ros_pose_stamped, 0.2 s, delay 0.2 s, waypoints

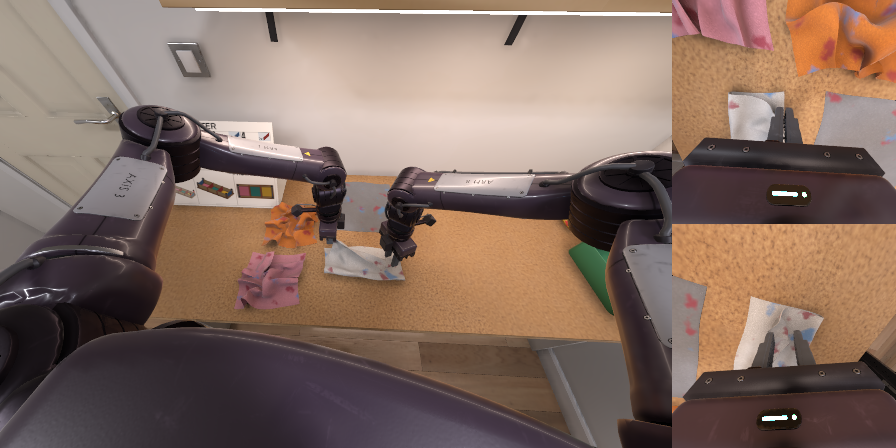R 479 -64 45, -10 -5 -99, -80 -59 11, 27. L 491 137 54, -4 -1 -100, 98 20 -4, 2. Base. Camera 128 19 666, 57 15 -81, 26 -97 0
right_pose: {position: {x: 0.4793, y: -0.0637, z: 0.0453}, orientation: {x: 0.892, y: -0.448, z: -0.032, w: 0.046}}
right_gripper: {position: 0.0270}
left_pose: {position: {x: 0.4912, y: 0.1366, z: 0.0542}, orientation: {x: -0.631, y: -0.776, z: 0.015, w: 0.011}}
left_gripper: {position: 0.0018}
base: {forward: 0.0000, left: 0.0000, turn_left: 0.000}

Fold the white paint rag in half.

right_pose: {position: {x: 0.4754, y: -0.0667, z: 0.0457}, orientation: {x: 0.915, y: -0.401, z: -0.016, w: 0.024}}
right_gripper: {position: 0.0310}
left_pose: {position: {x: 0.4913, y: 0.1366, z: 0.0535}, orientation: {x: -0.631, y: -0.776, z: 0.016, w: 0.012}}
left_gripper: {position: 0.0008}
base: {forward: -0.0004, left: 0.0007, turn_left: 0.001}
